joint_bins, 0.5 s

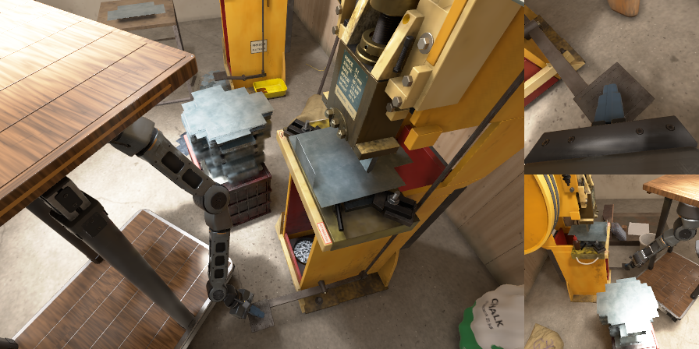R joints 59 38 130 57 20 -53 54, 246 -484 137, 15 -73 -67, -98 -19 -1, 0. Torso joints 27. Camera 30 -631 1373, 53 32 -79, 51 -86 -1

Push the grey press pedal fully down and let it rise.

143 119 119 102 134 140 118 1 128
